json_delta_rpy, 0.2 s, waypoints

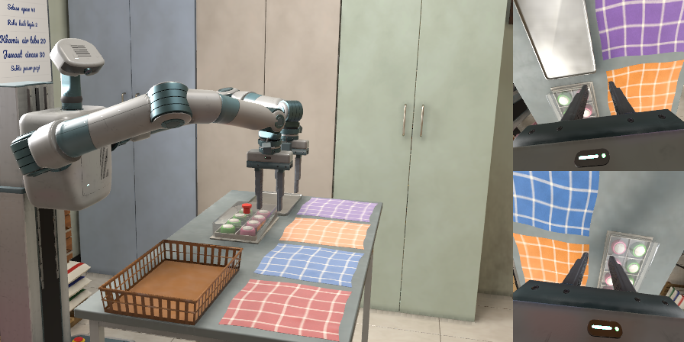R 680 1 104, 1 5 -100, -100 7 0, 50. L 698 230 103, 0 -5 -100, 100 -7 1, 50. Base. Camera 975 -1646 569, -20 96 -21, 98 20 2

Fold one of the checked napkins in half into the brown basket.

{"right": {"position": {"x": 2.1, "y": 0.0, "z": -2.0}, "rotation": {"roll": 0.0, "pitch": 0.2, "yaw": 0.0}}, "left": {"position": {"x": 1.6, "y": -0.1, "z": -2.2}, "rotation": {"roll": 0.0, "pitch": 0.2, "yaw": 0.0}}, "base": {"forward": 36.8, "left": 0.0, "turn_left": -0.1}}
